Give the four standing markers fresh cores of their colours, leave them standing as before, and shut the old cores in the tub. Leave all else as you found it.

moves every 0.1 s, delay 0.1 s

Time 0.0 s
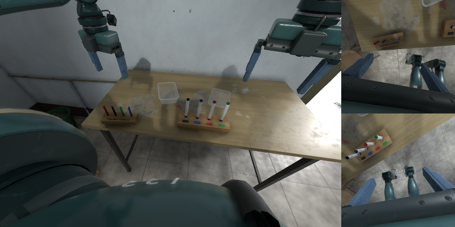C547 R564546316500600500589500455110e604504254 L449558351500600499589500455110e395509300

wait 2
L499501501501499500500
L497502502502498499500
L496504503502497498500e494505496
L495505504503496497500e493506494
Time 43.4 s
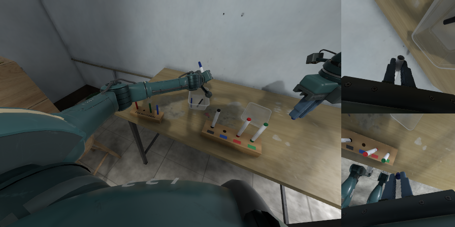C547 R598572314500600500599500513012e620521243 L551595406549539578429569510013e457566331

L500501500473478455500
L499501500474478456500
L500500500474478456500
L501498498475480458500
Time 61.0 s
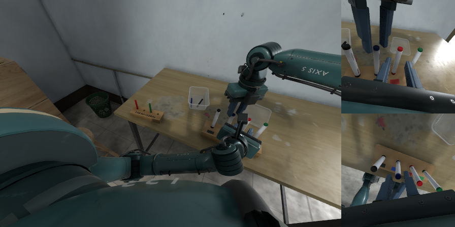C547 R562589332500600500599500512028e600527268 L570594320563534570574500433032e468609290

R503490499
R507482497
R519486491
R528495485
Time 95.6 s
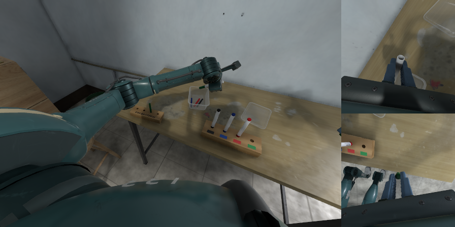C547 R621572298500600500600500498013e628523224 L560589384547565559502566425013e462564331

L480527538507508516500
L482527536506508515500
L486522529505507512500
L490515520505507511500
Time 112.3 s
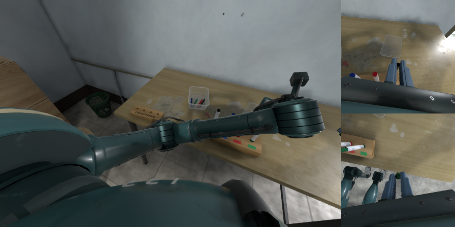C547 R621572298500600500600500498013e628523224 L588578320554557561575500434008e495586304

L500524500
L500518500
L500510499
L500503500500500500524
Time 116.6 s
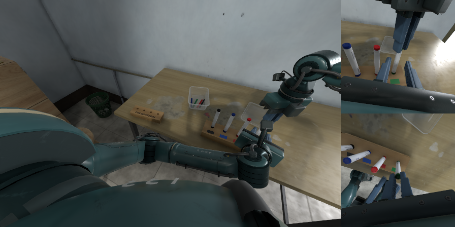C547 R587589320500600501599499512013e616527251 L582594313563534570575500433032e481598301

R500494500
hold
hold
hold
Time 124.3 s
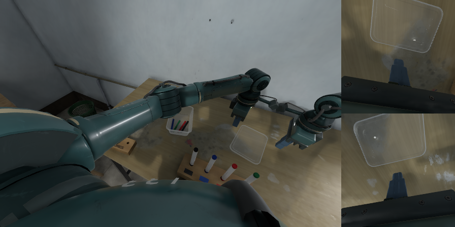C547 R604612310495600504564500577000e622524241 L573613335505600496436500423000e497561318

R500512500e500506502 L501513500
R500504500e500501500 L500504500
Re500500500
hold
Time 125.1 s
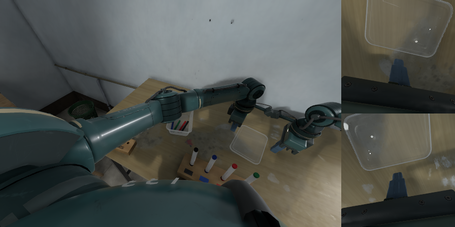C547 R604619310495600504564500577000e622528243 L573620334506600496436500423000e498564316

R498513502 L501513499
R497508502e500509502 L502508498
R496504503e500509502 L504504497
R496502504e499504502 L506502495
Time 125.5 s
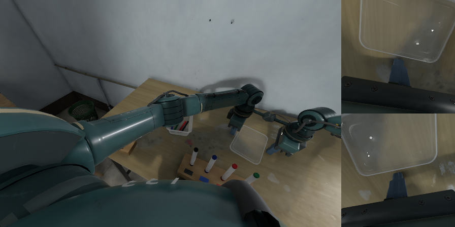C547 R603623311494600504563501577000e621532244 L574625333505600496436500423000e499566314

R495500504e498502504 L505500496
R496500503 L503500498
hold
hold
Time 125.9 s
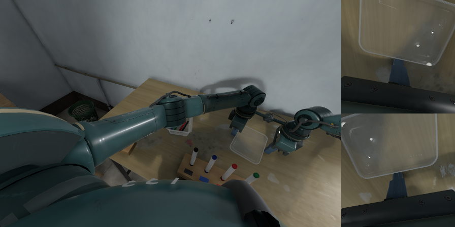C547 R602624312495600504564501577000e621534246 L575625333505600496437500423000e501565313

R494486504 L499486498
R491472506501499501500 L495472499499499499500
R486462508501498501500 L491462500499498499500
R482460509501497501500 L487460501499497499500
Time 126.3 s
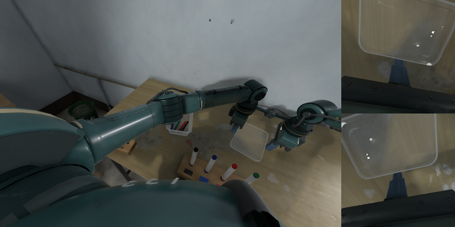C547 R600614313495600504563500578000e621529245 L572616333505600497438500422000e497563317

R476462512501495501500 L479462503499496499500
R469466516501493501500 L471466505499495499500
R461476520501492501500 L463475508499494499500e462498521
R456485522501492501500 L457484510499492499500
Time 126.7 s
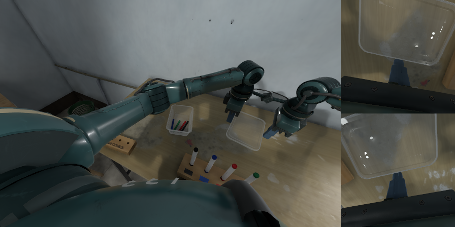C547 R591602318495600503557500582000e618524248 L562603336505600497443501418000e489562323

R453491524501491501500 L454492510498491499500
R452494524501490502500 L453495510498491499500
R451496524501490502500 L452496511499492499500e451498512
R451497524501491501500 L453496511499492499500e450495509
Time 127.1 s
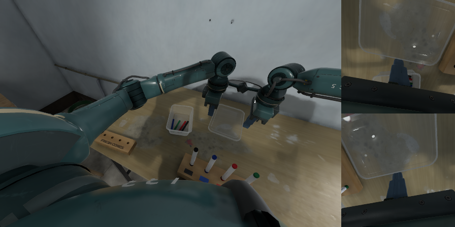C547 R570598328494600503544500590000e606523262 L539600342506600498456501410000e464563331

R451497524500491501500 L453496511499491499500e453496505
R450496524501490501500 L453497510499491499500
R450497524501490501500 L453497511499491499500
R450497523501491502500 L454496511499491499500
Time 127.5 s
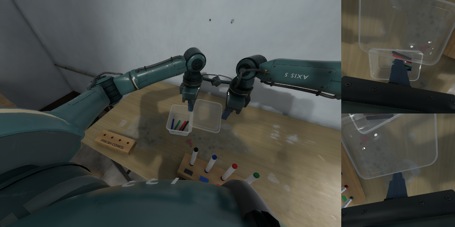C547 R554597337495600502534500594000e594525271 L521598347506600499466501406000e449562332

R452497522501491502500 L457496510499492499500
R456497520501492502500 L461497509499493499500
R462497517501493501500 L468498507499494499500
R469498513501494501500 L476498506500495499500
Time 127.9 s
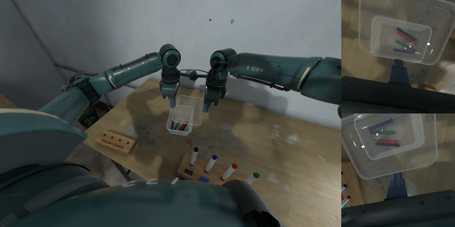C547 R536596346494600501523501597000e577529280 L502598352506600499478500402000e431561330

R480499507 L487498503500497499500
hold
hold
hold
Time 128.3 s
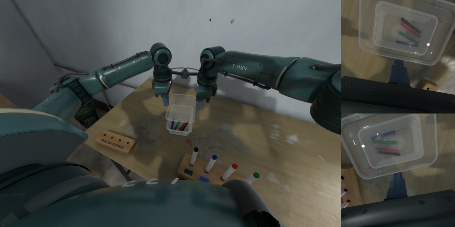C547 R531596348494600501519500598000e569530282 L497597353506600499482500402000e425561328

hold
R497513500501500507500 L504506498501501505500
R498527499502500513500 L506513498502501510500
R499534498503500515500 L508517498502501512500e520498507
R498531498503500514500 L507517498502501512500e518494507
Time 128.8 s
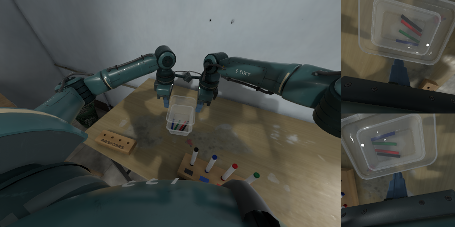C547 R531601348486599502519500598000e573534281 L497600353498600500481500402000e429561329

R497523498502500510500 L505514498502501508500e513495505
R496515499 L503511499e505501501
R493507500 L499507499
R491503501 L497504500
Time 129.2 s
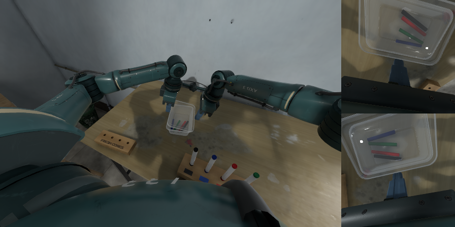C547 R532612347474596505519500598000e579542280 L498606353485599503480500402000e434560331

R492500501500500498500 L497505500499500495500
R494499501499500494500 L499508500498500491500
R494498501499500491500 L499510500498500489500
R495498500499500491500 L500510499498500490500
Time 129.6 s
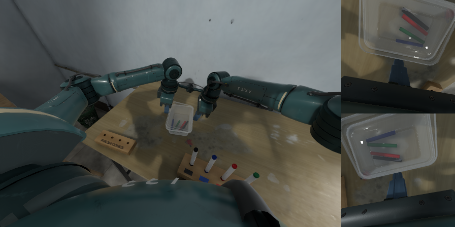C547 R530613348478598504520500598000e576542281 L496609353491600502481500402000e430561330

R495498500499500493500 L501507499499500491500
R496498500499500495500 L501505499499501493500
R496499500499499496500 L501505500499501494500
R496499500499499497500 L502504500499500495500
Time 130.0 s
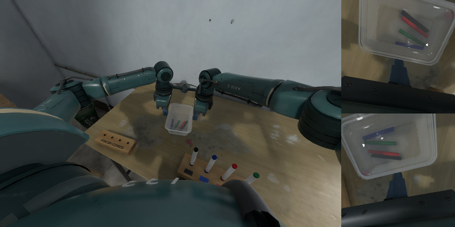C547 R529612348491600502520500598000e569540283 L495613353503600500480500402000e423563327

hold
R497500500500500500500 L502500499
R501500500 L499500499
R504499499 L495499500
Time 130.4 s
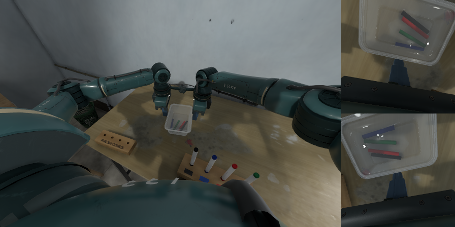C547 R529612348494600501519500598000e567540283 L495613353505600499481500402000e422563326

R506493499 L494493501500500499500
R505488499 L495487501
R502486499 L497485500
R501488500 L499488500
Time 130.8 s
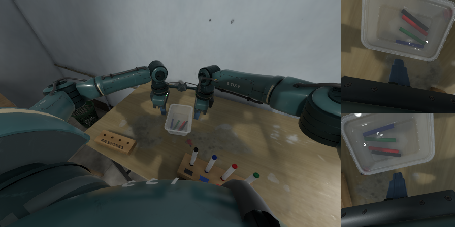C547 R531610347493600501519500598000e570538282 L493611354507600499481500402000e420562326

R500493500 L500493500
hold
hold
hold
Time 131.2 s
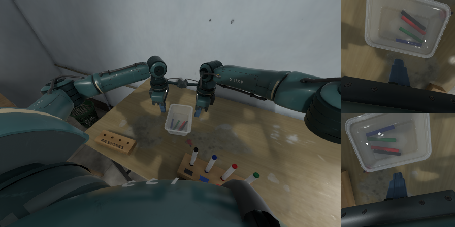C547 R531606347493600501519500598000e570536282 L493607354507600499481500402000e420561326

R490505502 L510506498
R481510504500499500500 L519511497
R483514503 L518514497
R492513502 L510512498500499500500
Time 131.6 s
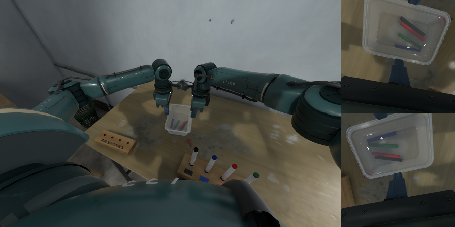C547 R526609348493600501518500598000e566538283 L498610353507600499481500402000e423562327

R497511501 L503511499
R498510500 L501510500
R499509500 L500510500
R499507500 L499508500
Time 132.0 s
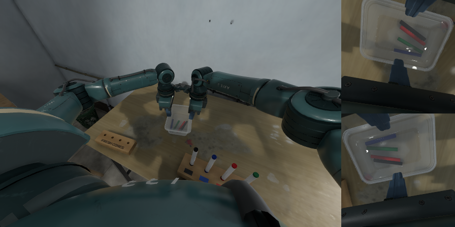C546 R525612349493600502519499598000e563541284 L500613353507600500482501402000e426564328

R503500499 L495501500
R508494498 L490495501
R516496497 L484496503
R516500496 L484500503
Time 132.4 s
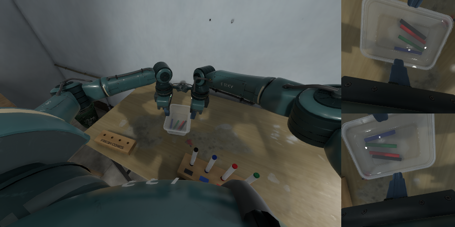C547 R527611348493600501518500598000e565539283 L497612353507600499482500402000e424564326

R509506498 L490506502
R500507500 L500507500
R494505501 L506504499
R493501501 L508501499
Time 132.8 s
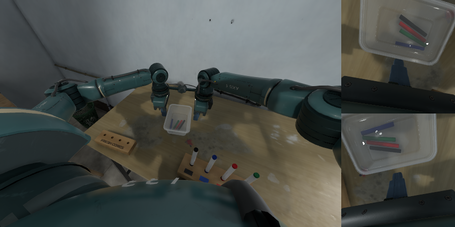C547 R530613348493600501519500598000e569540283 L494614353507600499481500402000e421563325

R495496501 L505497499
R497493501 L503494499
L503494499
hold
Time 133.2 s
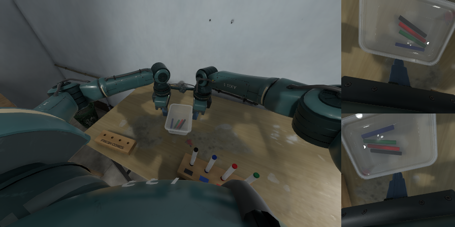C547 R529611348494600501519500598000e567539283 L495613353506600499482500402000e422564326

hold
hold
hold
R496501500 L503501499
R496503500 L503503499
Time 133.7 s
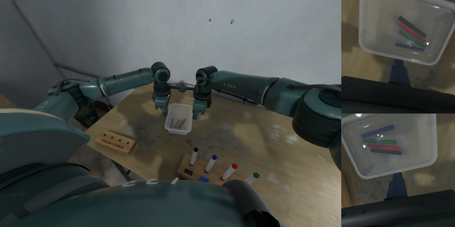C547 R529611348494600501519500598000e567539283 L495613353506600499482500402000e422564326

R497504500 L503504499
R497504500 L503504500
hold
R497501500 L502500499
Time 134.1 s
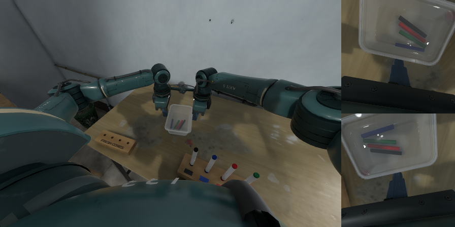C547 R529613348494600501519500598000e567540283 L495614353506600499482500402000e422564326

R503500499 L497499500
R508498498 L491497501
R513486498 L487485502
R512472497500500500540 L487471502500500500540
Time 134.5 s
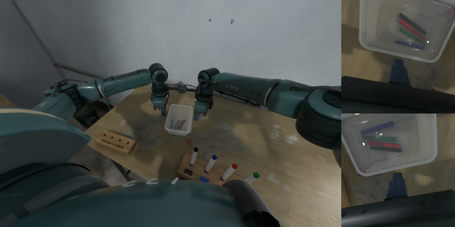C547 R532611347493600501518500598000e571538282 L492612354507600499482500402000e419563325

R511462496500500500540e514473495 L488460500500500500540e490481501
R509457494500500500540 L487456497499500500540
R508455489500500500540 L483455493499500500540
R507456484499500500540 L479458489500500500540
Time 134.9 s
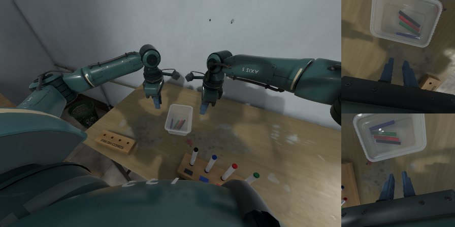C547 R536595345493600502518499598023e575529280 L487596353507600499482500402026e416557325

R507459482499500500540 L478460488500500500539
R507462483500500500534 L479464488
R506471487 L484472490
R504480491 L489481493
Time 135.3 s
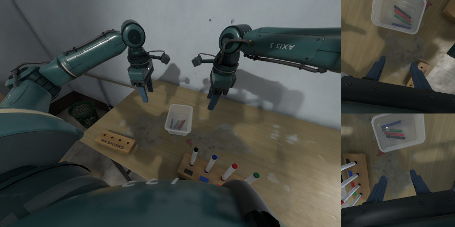C547 R539577337493600502518499598064e584516274 L477578348507600499482500402067e408549322

R502491495 L494490497
hold
hold
hold
